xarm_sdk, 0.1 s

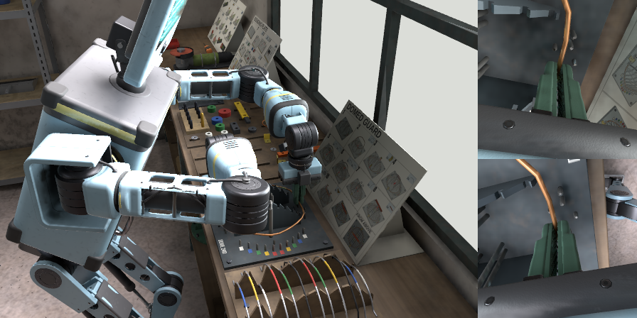R 318 20 50, 1 0 -100, -95 -31 -1, 4. L 521 87 50, -1 0 -100, 95 31 -1, 4. Base. Camera 464 -1029 868, -8 85 -52, 100 8 -4
right.set_servo_cartesian([317.7, 20.4, 49.7, -179.4, -0.2, -72.1])
right.set_gripper_position(30)
left.set_servo_cartesian([521.2, 87.2, 49.8, -179.3, -0.1, 107.8])
left.set_gripper_position(30)
base.move(0.0, 0.0, 0.0)

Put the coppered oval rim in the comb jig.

right.set_servo_cartesian([317.1, 20.5, 47.3, -179.5, -0.2, -72.1])
right.set_gripper_position(0)
left.set_servo_cartesian([520.7, 87.3, 47.6, -179.3, -0.2, 107.8])
left.set_gripper_position(0)
